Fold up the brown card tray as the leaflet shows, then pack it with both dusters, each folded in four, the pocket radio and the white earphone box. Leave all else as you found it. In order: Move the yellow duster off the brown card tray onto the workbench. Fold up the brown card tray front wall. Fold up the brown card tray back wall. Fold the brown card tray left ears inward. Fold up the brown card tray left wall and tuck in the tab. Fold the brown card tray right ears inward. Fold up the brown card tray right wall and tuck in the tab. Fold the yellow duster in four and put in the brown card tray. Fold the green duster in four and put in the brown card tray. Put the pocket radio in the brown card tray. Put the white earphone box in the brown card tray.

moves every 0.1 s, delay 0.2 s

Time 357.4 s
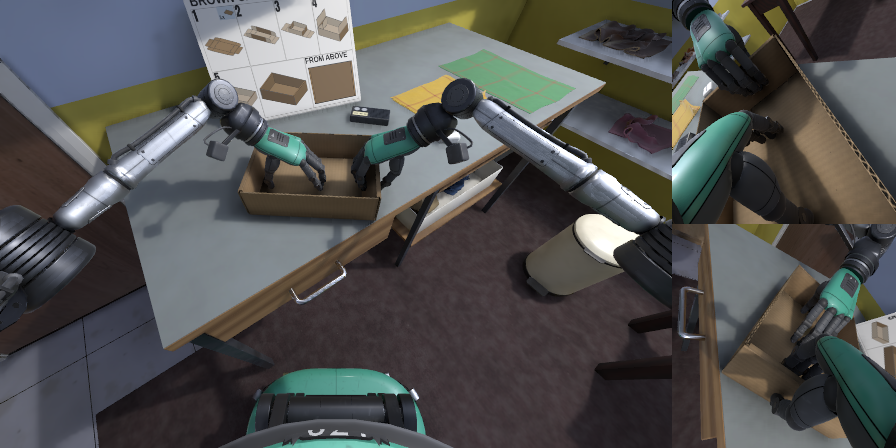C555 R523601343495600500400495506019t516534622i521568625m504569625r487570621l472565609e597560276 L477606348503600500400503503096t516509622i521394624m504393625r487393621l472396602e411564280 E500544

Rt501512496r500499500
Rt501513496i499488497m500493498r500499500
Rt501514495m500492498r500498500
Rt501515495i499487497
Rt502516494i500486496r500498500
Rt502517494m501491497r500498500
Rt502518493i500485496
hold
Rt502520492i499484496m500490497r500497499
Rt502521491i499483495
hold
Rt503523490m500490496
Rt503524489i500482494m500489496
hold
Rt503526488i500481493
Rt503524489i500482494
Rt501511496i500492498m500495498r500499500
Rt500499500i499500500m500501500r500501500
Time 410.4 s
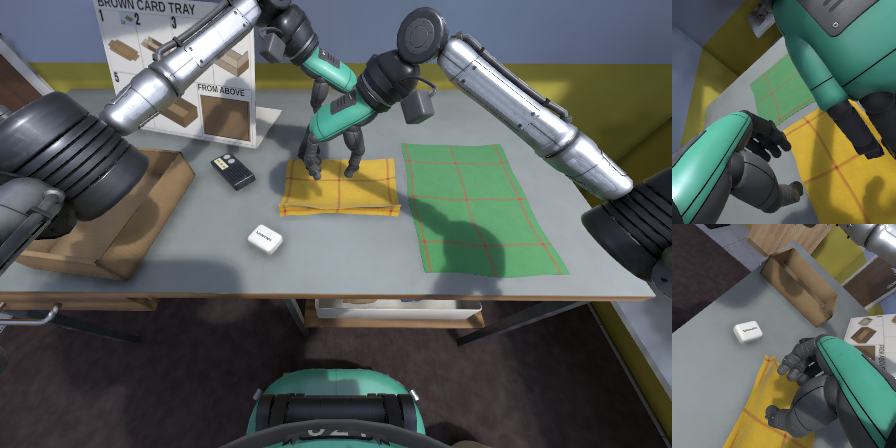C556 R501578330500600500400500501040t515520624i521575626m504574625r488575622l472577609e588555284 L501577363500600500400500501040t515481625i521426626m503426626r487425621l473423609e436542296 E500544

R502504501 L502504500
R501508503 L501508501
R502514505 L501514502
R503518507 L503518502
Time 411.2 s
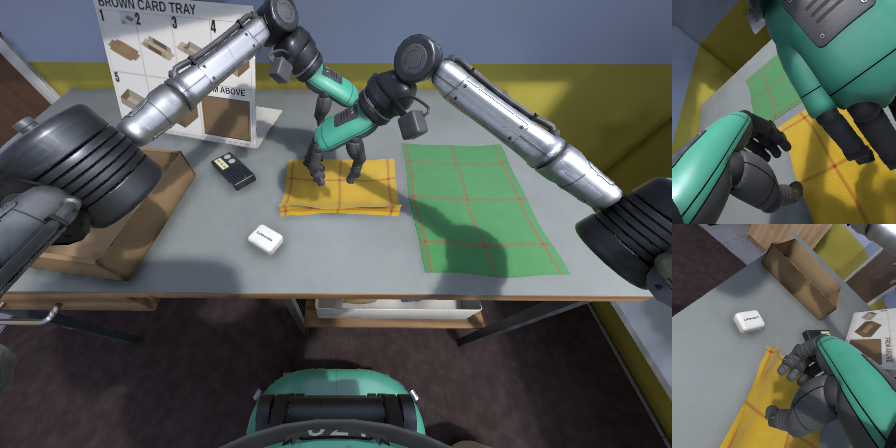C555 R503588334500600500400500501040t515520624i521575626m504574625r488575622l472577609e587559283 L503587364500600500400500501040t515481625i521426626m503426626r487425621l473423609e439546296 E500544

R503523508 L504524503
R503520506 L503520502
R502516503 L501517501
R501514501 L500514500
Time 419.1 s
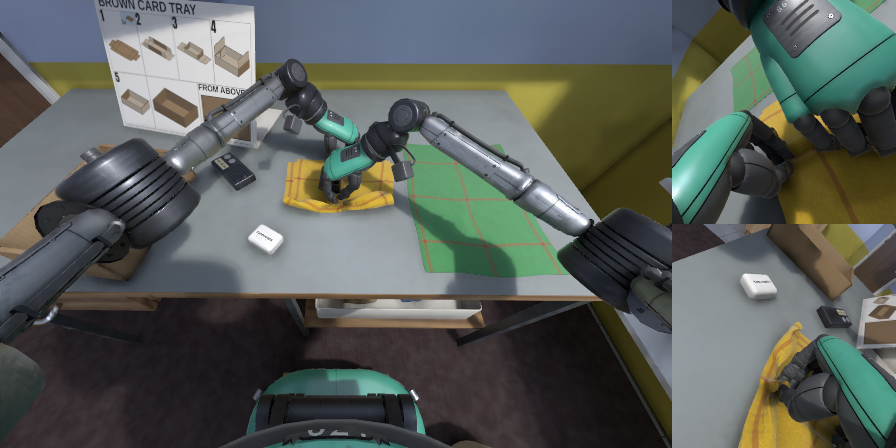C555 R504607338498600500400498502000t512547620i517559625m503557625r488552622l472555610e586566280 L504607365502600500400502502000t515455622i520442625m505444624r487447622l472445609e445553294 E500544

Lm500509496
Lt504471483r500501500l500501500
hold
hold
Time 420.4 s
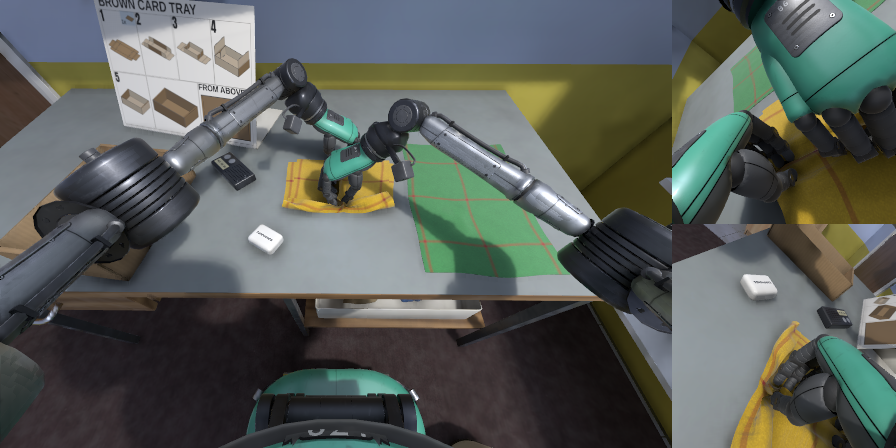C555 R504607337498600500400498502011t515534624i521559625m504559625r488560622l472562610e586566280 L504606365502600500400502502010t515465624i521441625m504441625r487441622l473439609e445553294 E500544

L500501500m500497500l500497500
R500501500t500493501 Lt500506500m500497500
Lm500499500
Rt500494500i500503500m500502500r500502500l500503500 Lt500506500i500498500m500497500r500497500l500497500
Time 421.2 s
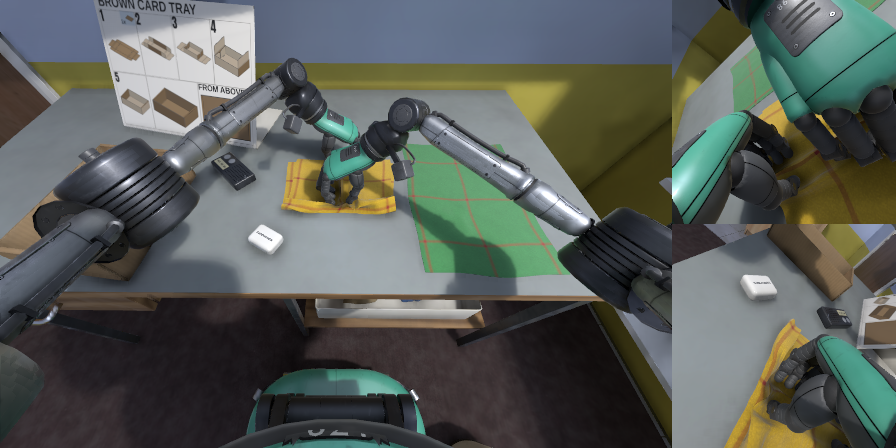C555 R504606337498600500400498502024t515524625i521564625m504564625r488564622l472567610e586566280 L504606365502600500400502501024t515474624i521436625m504436625r487435622l473433609e445553294 E500544

R500500500t500498500 L500500500t500499500m500498500
R500499500t500496499i500505500m500505500r500505500l500504500 L500499500t500501499i500495500m500496500r500496500l500496500
Rt500498499 L500499500
R500499500t500499500i500505500m500505500r500505500l500505500 L500499500t499503500i500496500m500495500r500496500l500496500
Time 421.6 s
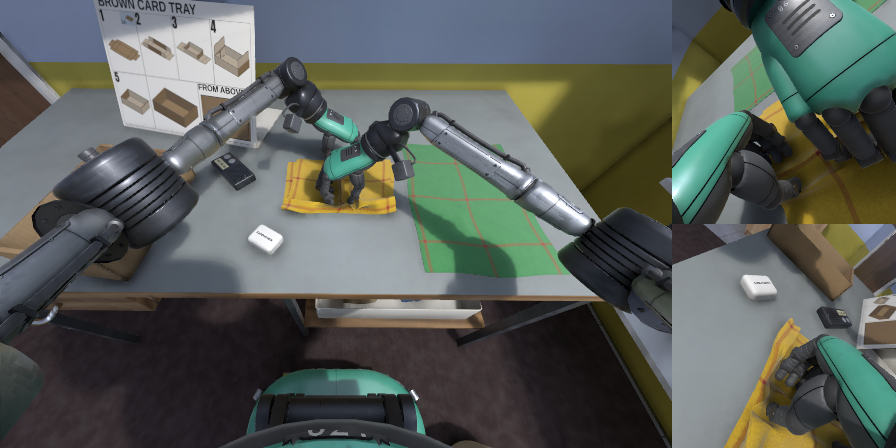C556 R504606337498600500400498502030t515522624i521567625m504567625r488567622l472569610e586566280 L504606365502600500400502502027t516475625i521433625m504433625r487432622l473430609e445552294 E500544

R500498500 L500498500i500497500r500496500l500496500
R500497500t500498500i500505500m500505500r500505500l500505500 L500497500t500504500i500495500m500495500r500495500l500495500
R500496500t500498500 L500496500t500503500
R500494500t500496500i500504500m500504500r500504500l500505500 L500494500t500504500i500496500m500496500r500497500l500496500
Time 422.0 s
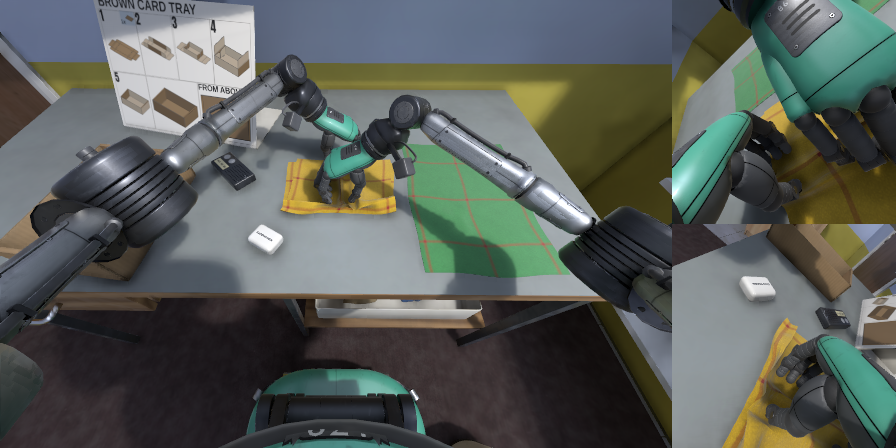C556 R504605337498600500400498502036t515521624i521572625m504572625r488573622l472574610e586566280 L504605365502600500400502502035t515478625i521428625m504428625r487427622l473425610e445552294 E500544

R499491499m500503500r500503500e502493503 L500491500t500504500i500497500m500497500r500497500l500497500
R497490499t500496500i500504500m500504500r500504500l500504500 L498489499t500504500i500496500m500496500r500496500l500496500
R494490499t500497500l500503500 L494490499t500504500i500496500m500496500r500496500l500496500
R489492499t500497500i500503500m500503500r500503500 L489492500e487495501
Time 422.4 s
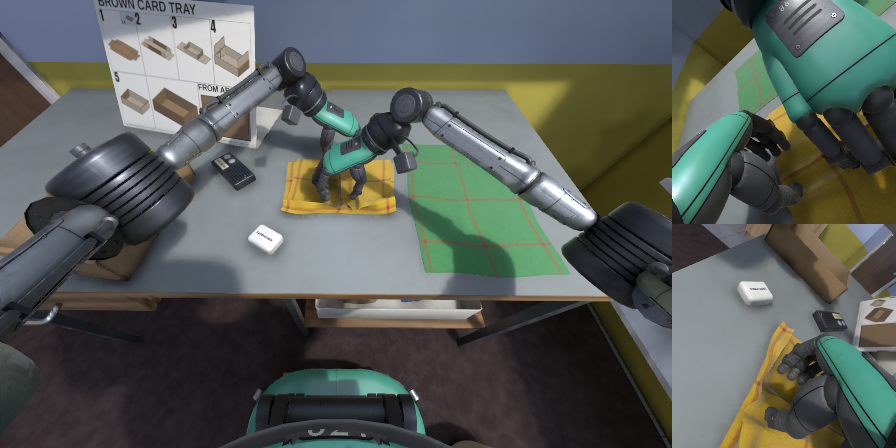C555 R504601337498600500400498502044t515517624i521576625m504577625r488577622l472579610e586564281 L504601365502600500400502502044t515483624i521424625m504424625r487423622l473421610e443551294 E500544

R483493499 L483494500e485495500
R477496499t500498500i500502500l500501499 L478495500t500502500i500499500m500499500r500498500e483498499
R474497498t500499500r500501500 L475497500
R473499498 L474499500
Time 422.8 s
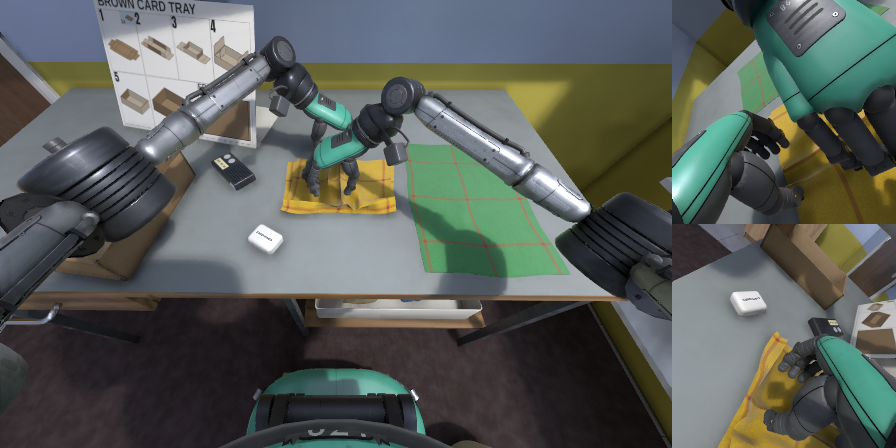C555 R498598337498600500400498502050t515514624i521579625m504580625r488580622l472581610e582563283 L498598366502600500400502501050t515485624i521421625m504421625r487421622l473418610e437550294 E500544

R474499499 L475499500
R475500499 L476500499
R476501499 L477502499
R478501500 L478502499
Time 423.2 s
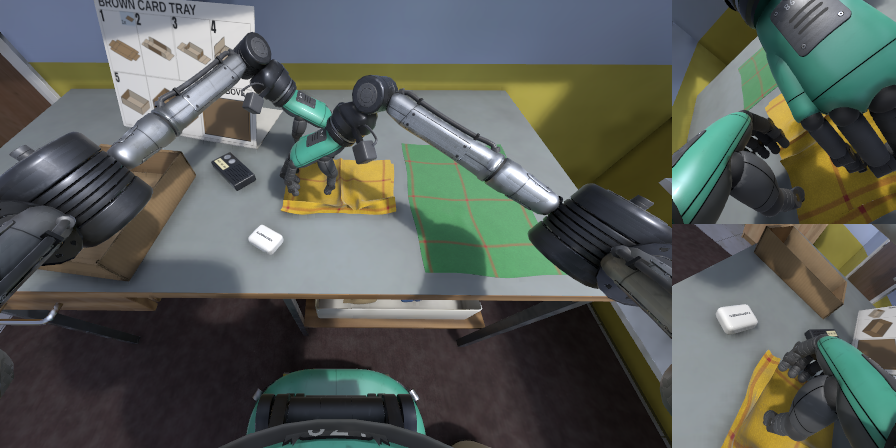C555 R487598337498600499400498502051t515514624i521580625m504580625r488580622l472582609e574562287 L487597366502600500400502501051t515486624i521420625m504420625r487419622l473418610e430551293 E500544

R481501499 L480501499
R485502499 L484501500
R489502500 L490501500
R494501500 L494502500
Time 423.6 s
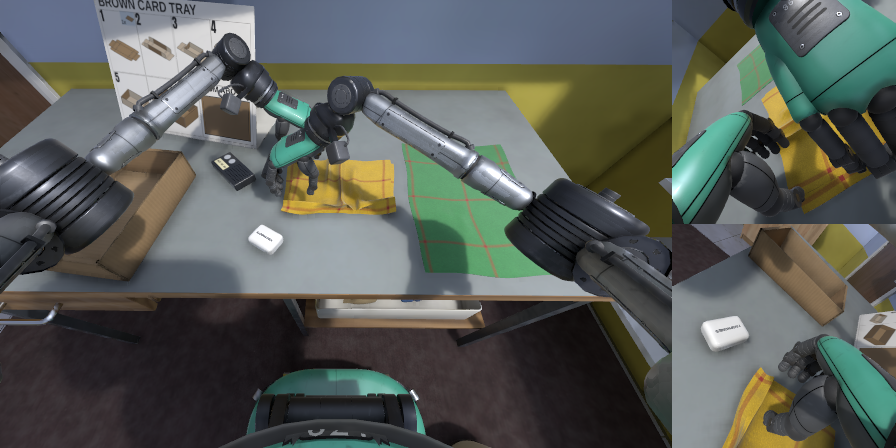C555 R479598337498600500400498502051t515514624i521580625m504580625r488580622l472582609e568562288 L479597366502600500400502501051t515487624i521420625m504420625r487419622l473418610e426552292 E500544

hold
hold
R500501500
hold
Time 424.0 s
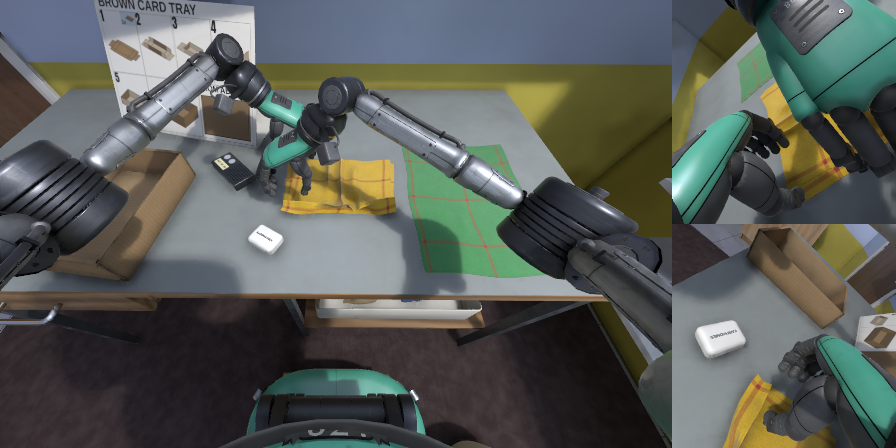C555 R477598337498600500400498502051t515514624i521580625m504580625r488580622l472582609e567562289 L477597366502600500400502501051t515487624i521420625m504420625r487419622l473418610e425552292 E500544

R500502500 L500501499
R500503500 L500503499
R499507501500500499500 L499507499
R497512502500500498500 L499513500500500499500
R497515502500500498500 L499516500500500498500
R497515502500500498500 L499517500
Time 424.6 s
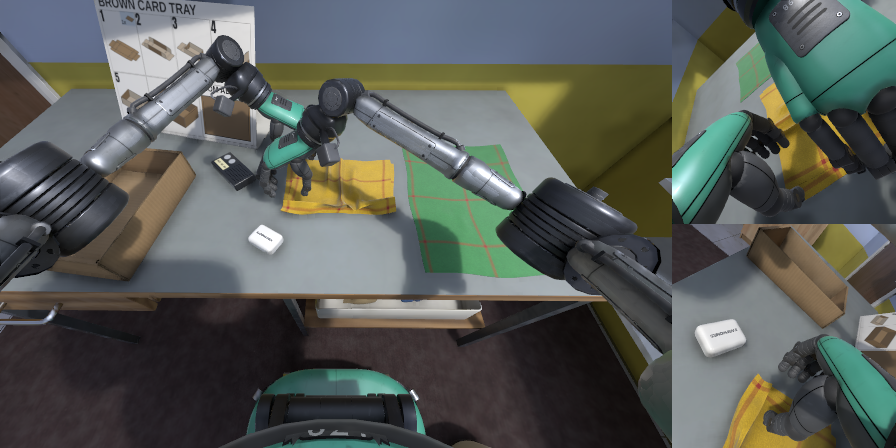C555 R477600337499600500400499502051t515514624i521580625m504580625r488580622l472582609e565563289 L477599365502600500400502502051t515487624i521420625m504420625r487419622l473418610e425553291 E500544

R498514501 L499514499500500499500
R499511500500500499500 L499511499
R500508500 L500507500
R500506500 L501505500
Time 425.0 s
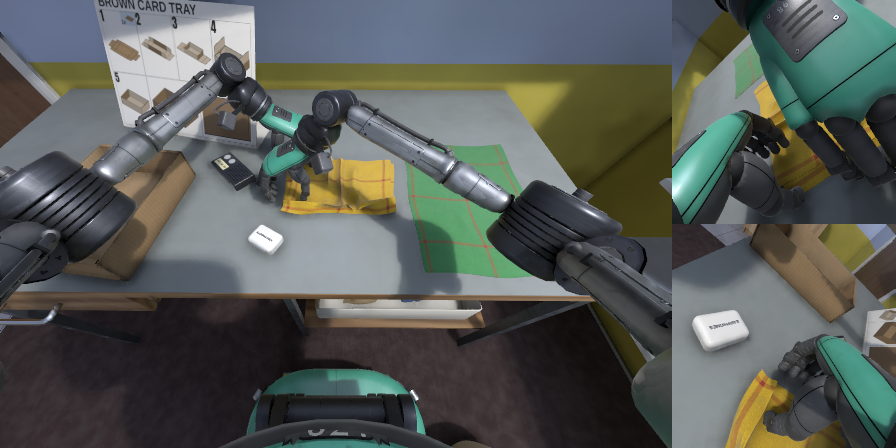C555 R476605338501600499400501502051t515514624i521580625m504580625r488580622l472582609e563564288 L477605365504600500400504502051t515487624i521420625m504420625r487419622l473418610e426555290 E500544

R500505500 L501504500
L500504500
hold
R500503500
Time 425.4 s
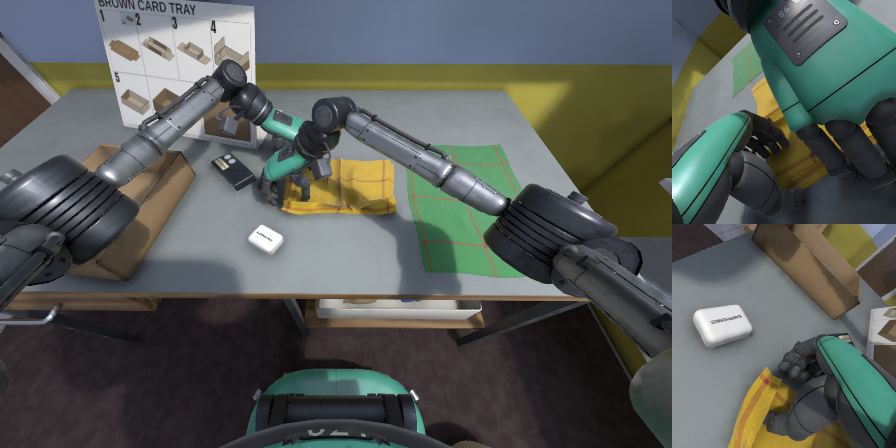C555 R476607338502600500400502502051t515514624i521580625m504580625r488580622l472582609e563564288 L477607365504600500400504502052t515487624i521420625m504420625r487419622l473418610e426555291 E500544

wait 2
Rt501503500i499499500m500499500r500496500l500496500 Lt501498500i500501500m500501500r500501500
R501503500t501508500i499496500m500498500r500494500l500494500 Lt501497500i500502500m500503500r500503500l499501500
Rt500502500i500499500m500499500r500496500l500497500 L501503500t501491500i500504500m500502500r500506500l499506500
R501504500t501510499i500495500m500497500r500496500l500497500 Lt501481497i500509499m500504499r500506500
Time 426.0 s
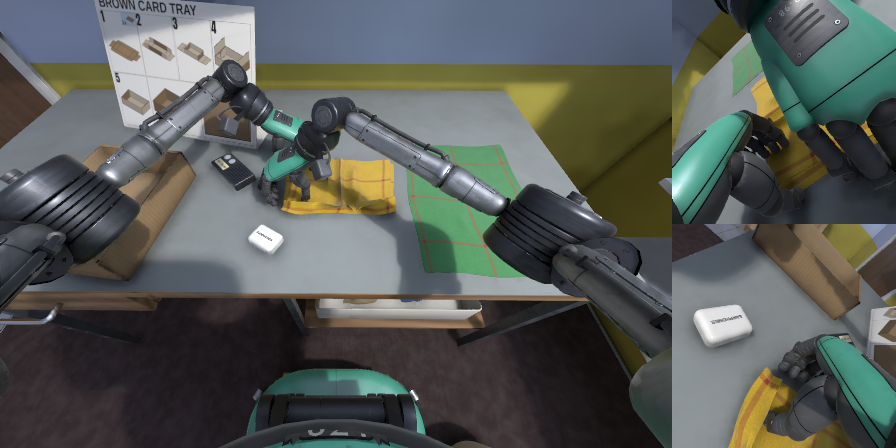C555 R476607338502600500400502502050t515514624i521580625m504579625r488579622l472580609e563564288 L477607365504600500400504502051t515487624i521421625m504421625r487420622l473418610e426555291 E500544

R501504500t500502500i500498500r500501500l500501500 Lt502469493i500515497m500507498r500505500l500505500
R502504500t501507500i500496500r500497500l500497500 L501503500t502472492i500515497m501509498r500505500l500504500
Rt501518497i500492498m500496499r500497500l500496500 Lt501486496m500508499r500506500l500506500
R501504500t500504500i500497500m500497500r500498500l501498500 L501502500t500499501i500504500r500506500l500506500
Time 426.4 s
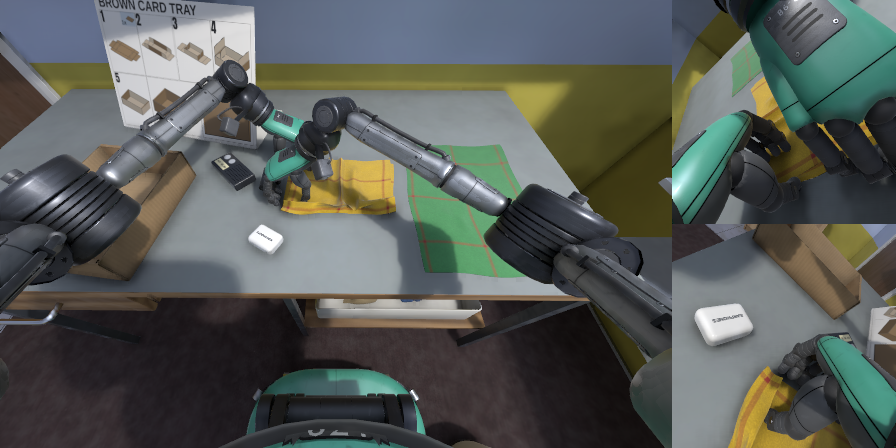C555 R476607338502600500400502502044t515516624i521576625m504576625r488575622l472577609e563564288 L477607365504600500400504502020t516465621i521432624m504427624r487426622l472424610e426556291 E500544

R501504500t500506499i500497500r500496500l501496500 Lt499508504i500499501m500501501r500503500l500503500
R501503500t500496501i500501501r500499500l500500501 Lt499515505i500495502m500498502r500499500l500499500
R502503500t500501500i500499500r500497500l500497500 Lt499518505i500492502m500497502r500496500l500497500
Rt501511498i500494499m500497499r500497500l500497500 L501501500t499513503i500494502m500498502r500498500l500498500
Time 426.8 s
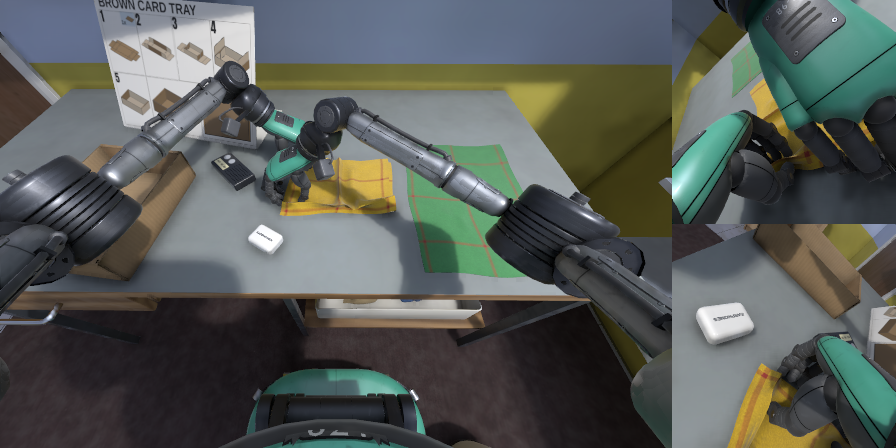C555 R477607338502600500400502502033t515524623i521571625m504573625r488571622l473573609e564564288 L478607365504600500400504502011t516461621i521437623m504432624r487432622l472430610e427556291 E500544

R503503500t502522494i500488497m500494498l500496500 Li500495501
Rt503530490i500484496m500491498r500497500 Li500500501m500501501r500502500l500502500
R502502500t503524491i499486496m500492498r500497500l500497500 L500503501i500502500
Rt501512496m500493499r500496500l500496500 L500503500t499500501i500503500m500502500r500503500l500503500
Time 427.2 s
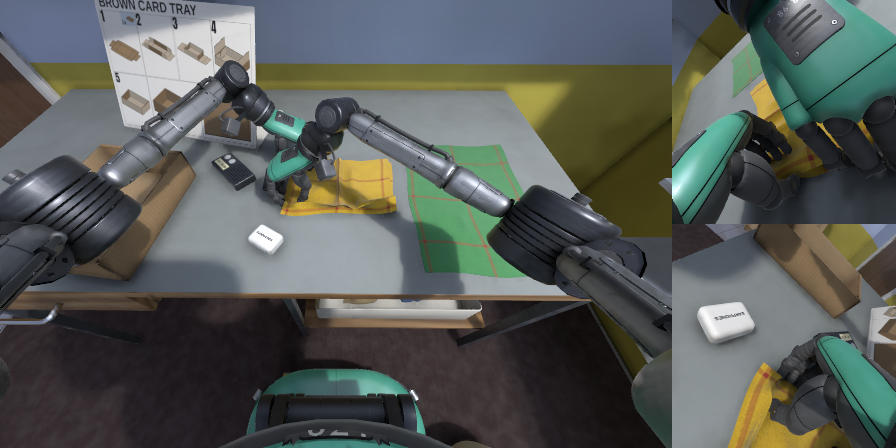C555 R478608338502600500400502502014t516537621i521564624m504569624r488568622l472570609e565565288 L478607365504600500400504502028t515473624i521430626m504431625r487430622l472428610e426556291 E500544

R502502500t500503500i500493499r500495500l500495500 L501503500t500495499i500504499r500507500l500506500
Rt500499502i500494499m500498501r500495500l500495500 Lt501487497i500507498m500504499l500506500
R502502500t500496503i500495500r500495500l500496500 Lt502478493i500511497m500506498r500505500l500505500
R502502500t500495503i500497500r500496500l500496500 Lt502477492i500511497m500507498
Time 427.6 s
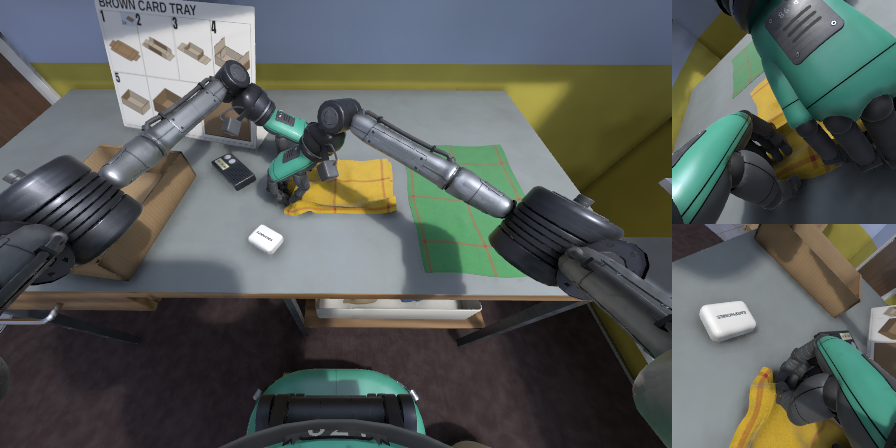C555 R478608338502600500400502502000t516547618i521560624m504562623r488563622l472565609e565565288 L478607365504600500400504502024t515473624i521434625m504433625r487435622l472433610e427556291 E500544

R502502500t500493503i500498500m500499501r500497500l500497500 L501502500t502482493i500510497m500507498r500502500l500502500
R502502500r500497500l500497500 Lt501486494i499509497m500505498r500503500l500503500
R502502500t499494502i500500501 Lt501488495i499510497m500505499
R502502500t499496502 Lt501488495r500503500l500503500
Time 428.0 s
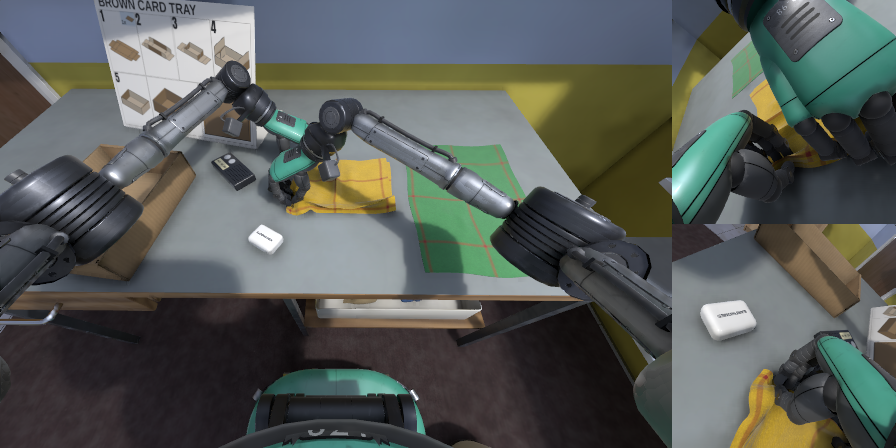C555 R479607338502600500400502502001t516543621i521558624m504562624r488558622l472560609e566565288 L479607365504600500400504502002t517456620i521440624m504439624r487439622l472437610e427556291 E500544

R502502500t500501500i500497499m500498499l500499500 L501502501m500505499
R503503500t500504499i500495498m500497499r500499500l500499500 L501502501t502485493i500512496m501506498r500503500l500502500
Rt501508497i500493497m500496499l500498500 L501502500i500513496l500502500
R502502501t502510496i500493497m501496499r500499500e503496502 L501502500t502480491i500515495m501507498
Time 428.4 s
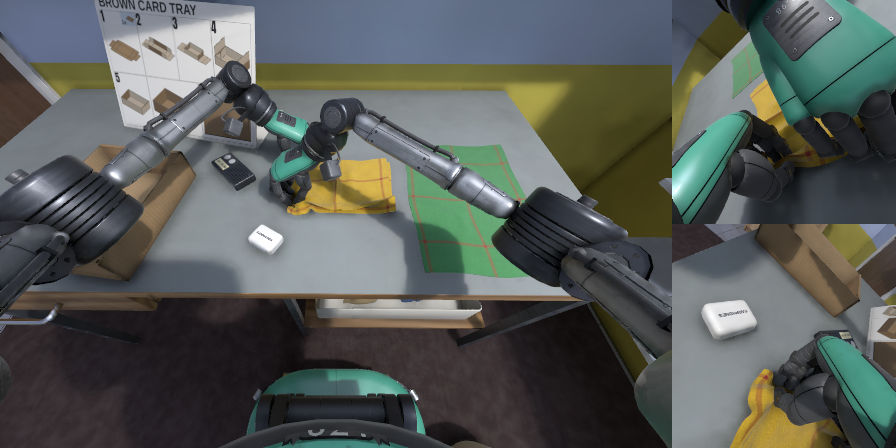C555 R479607338502600500400502502001t516543621i521557625m504561624r488557622l472559609e566565287 L479607365504600500400504502001t517456620i520440624m504440624r487442622l472440610e428556291 E500544

R502502501t502516493i499489496m501494498 Lt502478489i499517494m500508497
R502502501t503517491i499488495m500494498r500499500 L501502500t502476487i499518493m500509496r500501500l500501500
R501502500t503519490i499485494m500494498l500499500 Lt503474486i498519492m500510496r500502500l500502500e498497501
R501502500t504519489i499484493m500495498r500498500 L501503500i499520492
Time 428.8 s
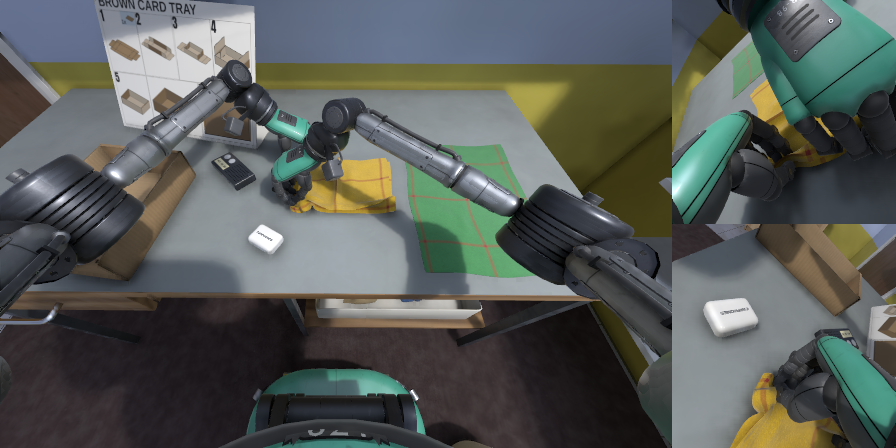C555 R480607338502600500400502502000t515550619i521555624m505556623r488556622l472557609e567564288 L479606365504600500400504502000t517456621i521440625m504441625r487443622l473441610e427556291 E500544

R502502500t505520489i499483493m501494498l500498500
Rt505520488i499482492r500498500 Lm500510496r501502500l500501500
Ri500481492m500493497 L501503500t502473485i497521491m500511495l500501500
Rt505520488m500493497r500498500l500499500
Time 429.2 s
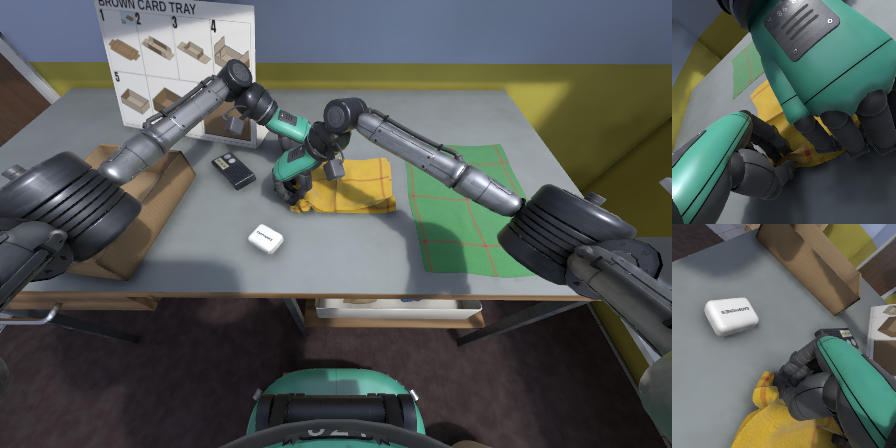C555 R481607338502600500400502502000t514552618i520556624m504555623r488554622l472556609e568564288 L480606365504600500400504501000t518456621i523440625m504442625r487445622l473443610e427555291 E500544

Lr500502499l500501500
Rt506521488i500480491m501493497l500499500 Li499522491
Rt501489506i502500501m500501502r500497500l500498500
Rt501492506i501497501m500498502r500495500l501495500
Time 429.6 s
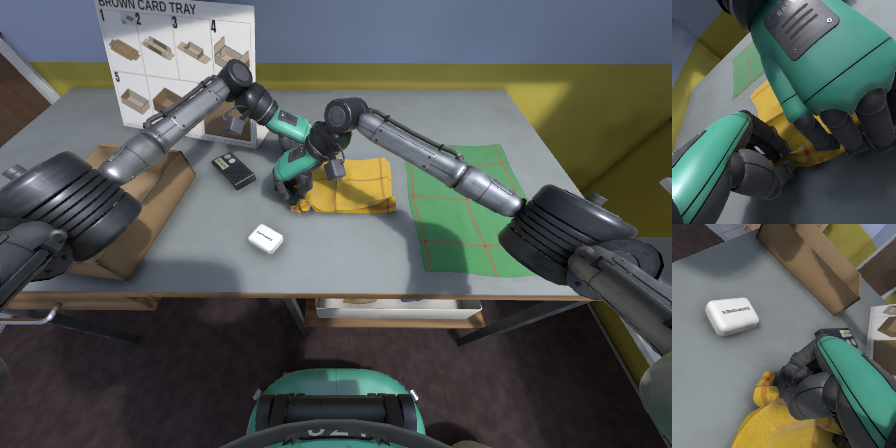C555 R481607338502600499400502502000t514551619i519556625m504554623r488552622l472554609e568564288 L480606365504600500400504501000t517455621i520440625m503442625r488446622l473444610e427555291 E500544

Ri498497501
Rt501498503i499495500m500496501 Lt504472484l500501500
Rt501500501i500493498m500495500
R501504500i500492498m500494500
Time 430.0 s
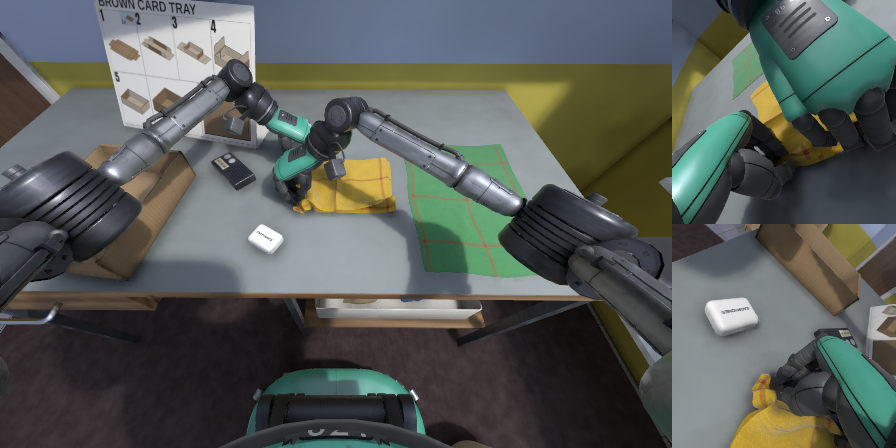C555 R481607338502600500400502502000t514547623i521554626m504553626r488548622l473550609e568564288 L480606365504600500400504501000t516455621i516440625m503443625r488447621l473445610e427555291 E500544

R501503500t502510497i499488496m501494498
R501502500t503517493i498485494m501493496
R501498500500500500500t502511496i498490496m501496497r500502500l499502500
R500493500t501503498i498494498m500497498
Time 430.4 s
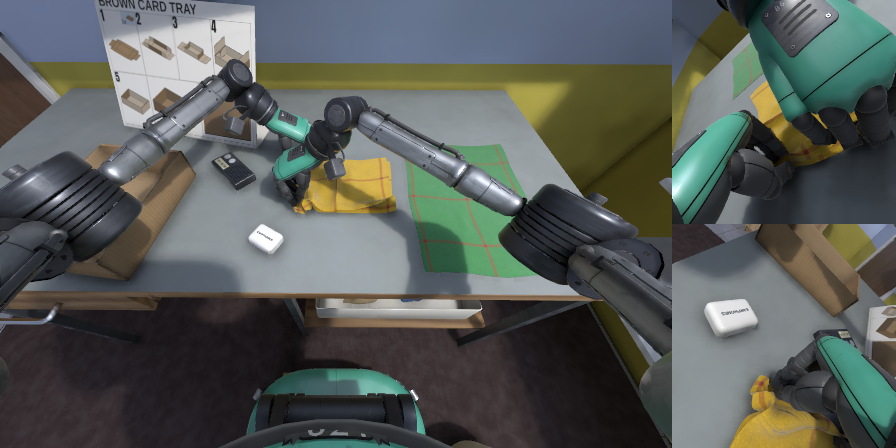C555 R481607338502600500400502502000t514547624i522552626m504551627r488547622l473549609e568564288 L480606365504600500400505501000t516455621i516440625m503442625r488447621l473446610e427555291 E500544

R498489500500500501500t501491500i498503499m500505499r500507499l500507500
R498488500t501494500i499500499m500501499r500505500l500504500
R500490501500500501500t501490501i500505499m500507500r500508500l500508500
R502492502t501496501i499502500m500501500r500503500l500503500
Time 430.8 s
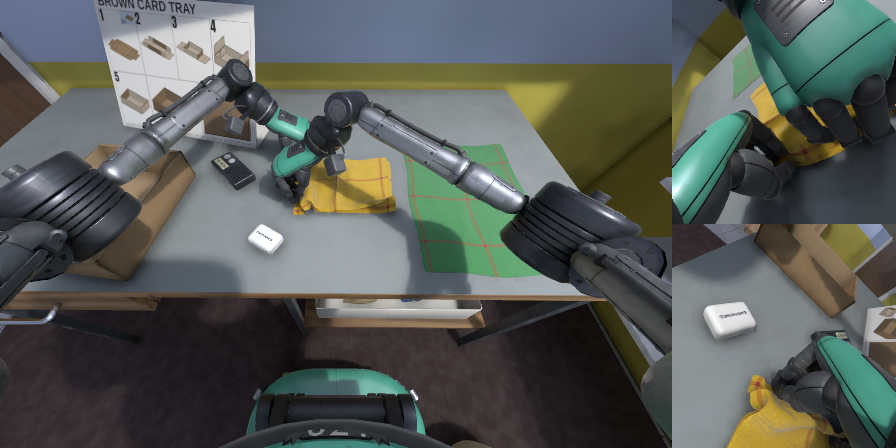C556 R480603338501600500400501502000t514545624i522553626m504553626r488551621l472553609e568563288 L480606365504600500400504501000t516455621i516440625m503443625r488447621l473446610e427555291 E500544

R504494502t501492501i499507500m500507500r500507500l500507500
R504495502t500497500i499502500m500502500r500503500l500502500
R504496502t500493500i500507500m500507500r500508500l500507500
R504497502t500499500i500501500m500501500r500501500l500502500
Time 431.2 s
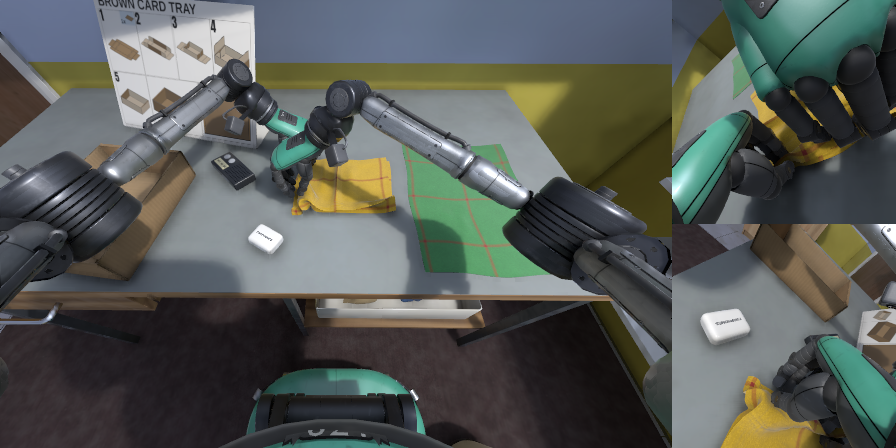C556 R481599338500600500400500502006t515536625i521558625m504558625r488558621l472560609e569562289 L480606365504600500400504501000t516455621i516440625m503443625r488447621l473446610e427555291 E500544

R505497502t500494500i500506500m500506500r500506500l500507500
R505498501t500498500i500501500m500501500r500501500l500501500
R506500501t500493500i500507500m500507500r500507500l500507500
R506502501t500489500i500510500m500510500r500510500l500510500
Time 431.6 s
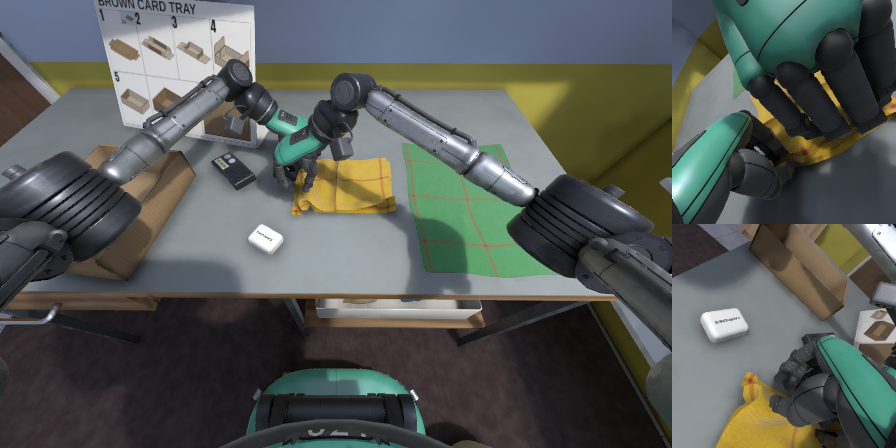C556 R483598339500600500400500502016t515531625i521562625m504563626r488563621l472565609e570561289 L480606365504600500400504501000t516455621i516440625m503443625r488447621l473446610e427555291 E500544

R505502501t500486500i500514500m500514500r500514500l500513500
Rl500510500
hold
hold
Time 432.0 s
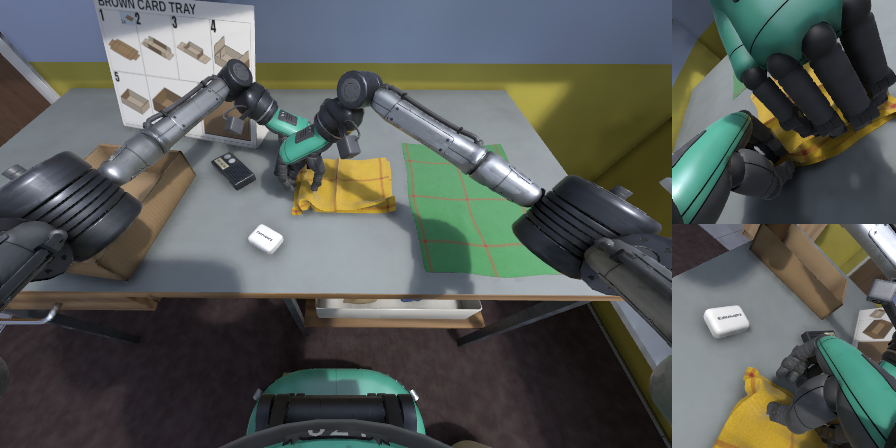C556 R485598339500600500400500502040t515520625i521574626m504575626r488575622l472577609e571561288 L480606365504600500400504501000t516455621i516440625m503443625r488447621l473446610e427555291 E500544

hold
hold
R500502500
R500504500i500499500m500499500r500499500l500499500
R499509499
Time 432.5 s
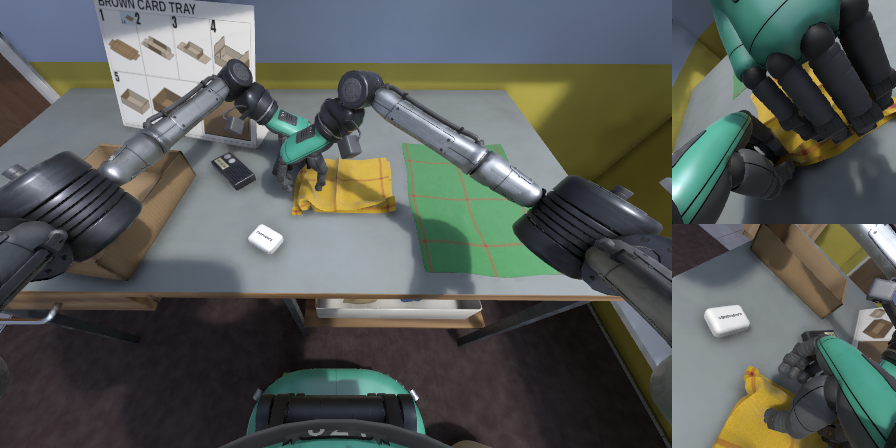C555 R485598339500600500400500502046t515516625i521578625m504578626r488578621l472580609e571561288 L480606365504600500400504501000t516455621i516440625m503443625r488447621l473446610e427555291 E500544

R498513498t500501500
R497515497
R497515498t500503500i500497500m500497500r500497500l500498500
R498512499t500506499m500498499
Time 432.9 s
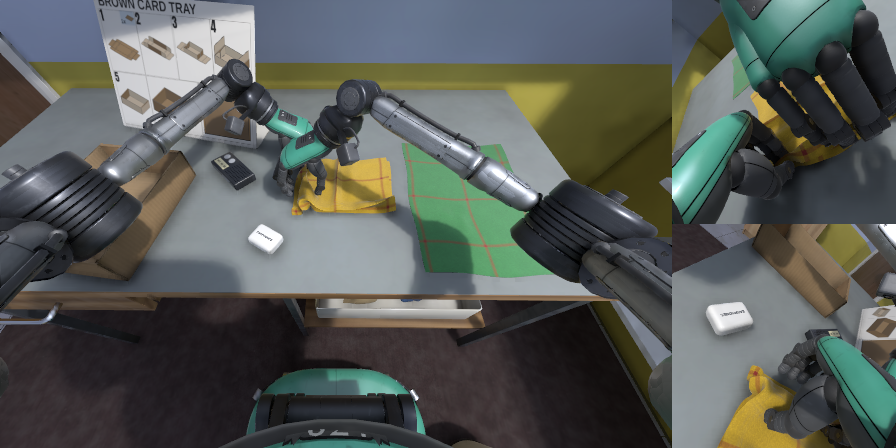C555 R484602339500600500400500502045t515517625i521577626m504577626r488577622l472579609e571563287 L480606365504600500400504501000t516455621i516440625m503443625r488447621l473446610e427555291 E500544

R499507499t500502500m500498500r500498500
hold
R500502500
hold
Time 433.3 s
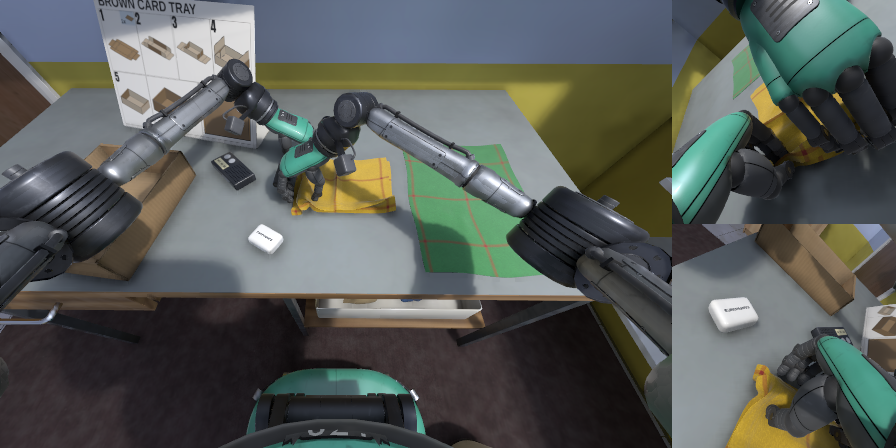C555 R484605338500600500400500502040t515519624i521574625m504575625r488575622l472577609e571564287 L480606365504600500400504501000t516455621i516440625m503443625r488447621l473446610e427555291 E500544

Rt500502500i500499500m500499500r500495500l500495500
Rt501508498i500496499m500497499r500493500l500493500
Rt500502500i500498500m500499500r500497500l500496500
Rt501508498i500495499m500497499r500496500l501496500
Rt500499500i500499500m500498500r500501500l501501500
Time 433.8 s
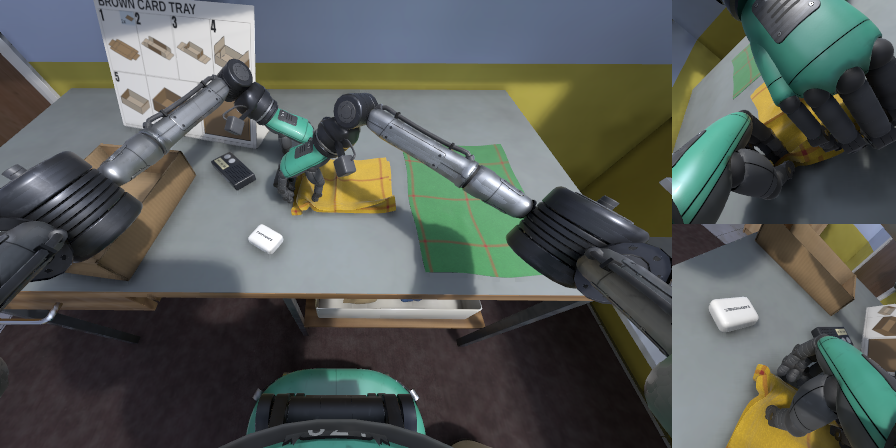C555 R484605338500600500400500502034t515523624i521572625m504573625r488570622l472572609e570564287 L480606365504600500400504501000t516455621i516440625m503443625r488447621l473446610e427555291 E500544

Rt500504500i500498500r500497500l500497500
Rt500510498i500495499m500497499
Rt500500501i501500500m500500501r500499500l500499500
Rt500507499i500496500m500497500r500497500l500497500
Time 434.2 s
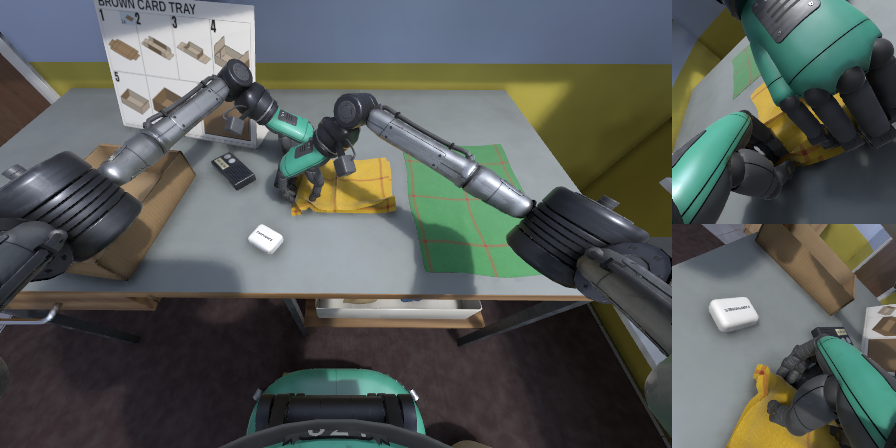C555 R484605338500600500400500502029t515526624i521569625m504571625r488568622l472570609e570564287 L480606365504600500400504501000t516455621i516440625m503443625r488447621l473446610e427555291 E500544

Rt500495502i500503501m500501501r500501500l500501500
Rt500505499i500497500m500498499r500497500l500497500
Rt501512497i500494499m500496499r500497500l500497500
Rt502518494i500490497m500494498
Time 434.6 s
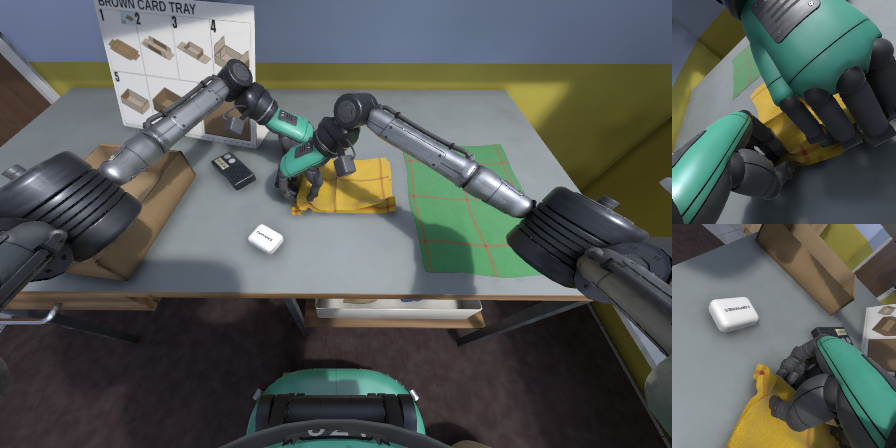C555 R484605338500600500400500502024t515530624i521568625m504569625r488567622l472569609e570564287 L480606365504600500400504501000t516455621i516440625m503443625r488447621l473446610e427555291 E500544

Rt501515495
Rt501514495i500492498m500495499r500498500l500498500
Rt501508497r500498500l500498500
Rt502517492i499488497m500494499r500497500l500497500
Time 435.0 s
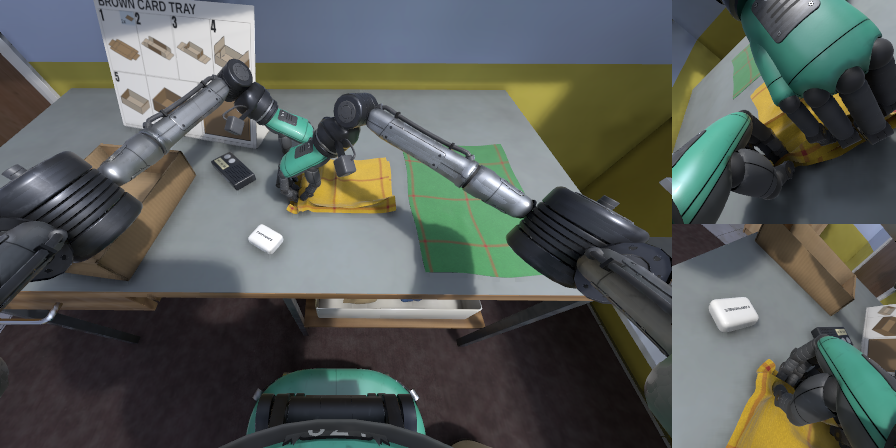C555 R484605338500600500400500502001t517545619i521559623m504563623r488563622l472565609e570564287 L480606365504600500400504501000t516455621i516440625m503443625r488447621l473446610e427555291 E500544

Rm500494499r500497500l500497500
Rt503520489i499485494m500494498r500497500l500497500
Rt503518490i499485494r500497500l500497500
R500502500t503521488i499483493m501494498r500497500l500497500
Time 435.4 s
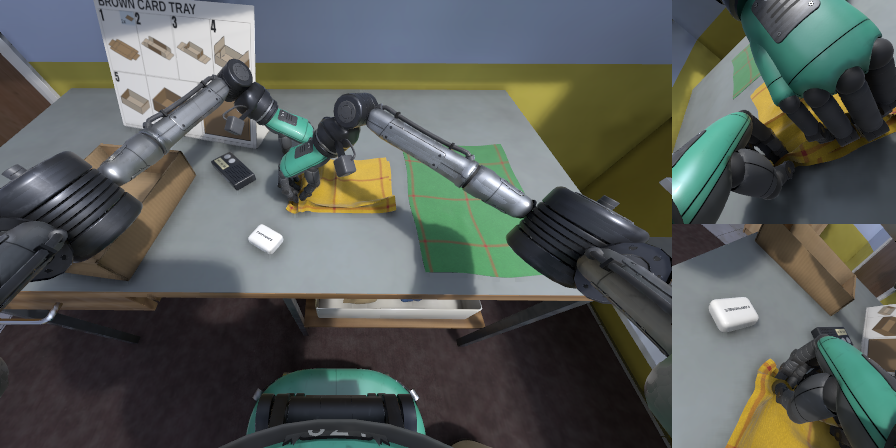C555 R484605338500600500400500502000t516547619i521559624m504558623r488560622l472562609e570564287 L480606365504600500400504501000t516455621i516440625m503443625r488447621l473446610e427555291 E500544

Rt503522488i499482493
hold
Rt504523488i500481493m500494498r500499500l500499500
Rt504523487m500493498r500498500l500498500
Ri500480492
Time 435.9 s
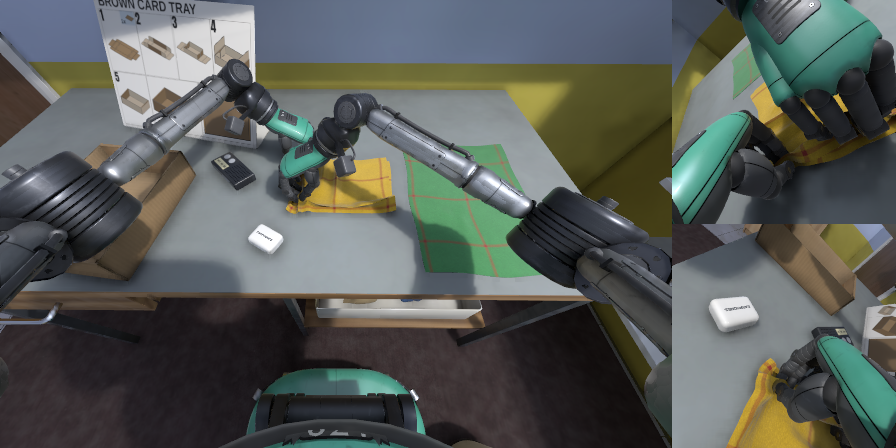C555 R484605338500600500400500502000t516548620i520560625m504557624r488556622l472558609e570564287 L480606365504600500400504501000t516455621i516440625m503443625r488447621l473446610e427555291 E500544

Rt504524486i500479492m500492497r500498500
Rl501499500
hold
Rt504525486i498479491m501492497r500499500l500499500
Rt504525485l500499500
Ri500478491r500499500l500499500
Rt506526485m501492496r500499500l500499500
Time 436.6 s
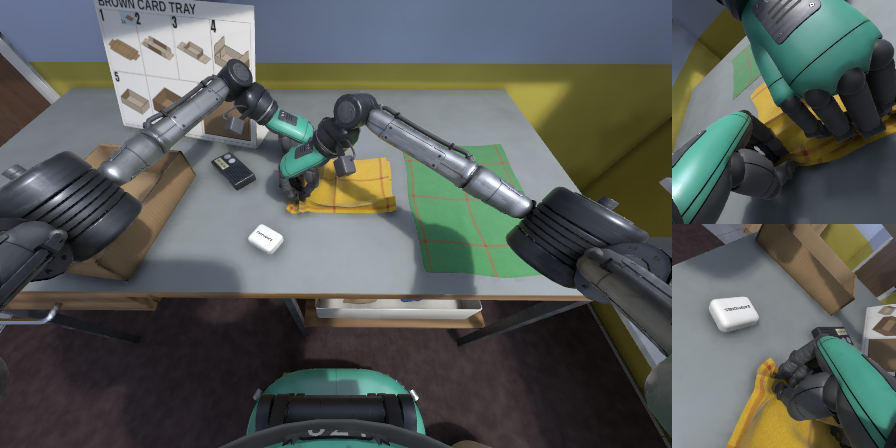C555 R484605338500600500400500502000t514548620i517559625m504556624r488554622l472556609e570564287 L480606365504600500400504501000t516455621i516440625m503442625r488447621l473446610e427555291 E500544

hold
Rm501491496r500499500
Ri502477490l500499500
Rr500499500
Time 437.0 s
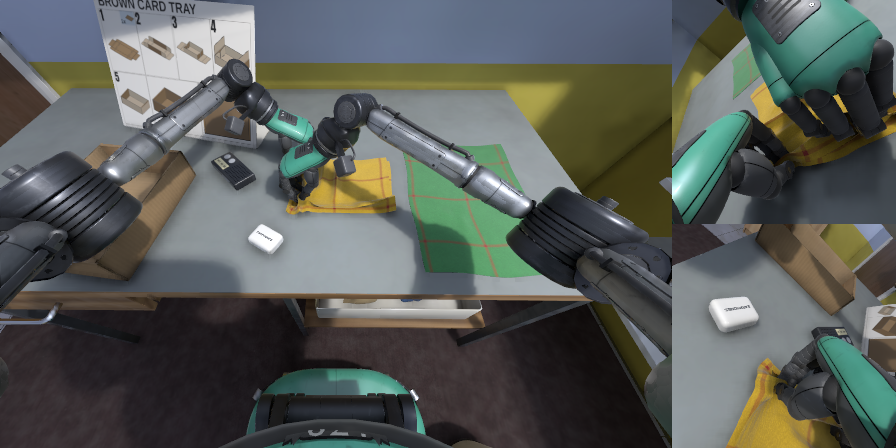C555 R484605338500600500400500502000t515549620i517560626m504557625r488553622l472555609e570564287 L480606365504600500400504501000t516455621i516440625m503443625r488447621l473446610e427555291 E500544

hold
Rt503525485i493479491m500490496r500499500l500499500
Ri491482492m500490495
Rt504525485
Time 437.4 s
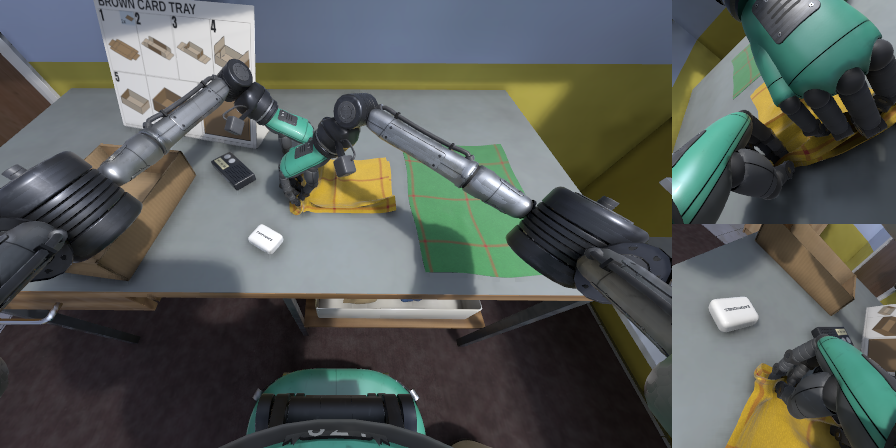C555 R484605338500600500400500502000t516550620i529555625m504557625r488552622l472554609e570564287 L480606365504600500400504501000t516455621i516440625m503442625r488447621l473446610e427555291 E500544

Ri494481491r500499500
Ri498479490
Rm502489495
Ri501478490
